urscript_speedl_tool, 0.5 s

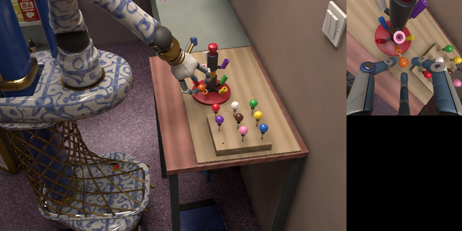R 56 782 986, 46 85 25, 45 2 -89, 38, tips 0 -27 146, 23 14 147, -23 13 146. Base. Camera 916, -3 69 73, 100 4 0

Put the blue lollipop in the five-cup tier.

speedl(in_tool([0.040, 0.148, -0.014, -0.09, -0.14, -0.21]), a=5)
rq_move(186)
set_thumb([0.000, 0.000, 0.000])
set_index([0.000, 0.000, 0.000])
set_middle([0.000, 0.000, 0.000])
set_base([0.000, 0.000, 0.000])
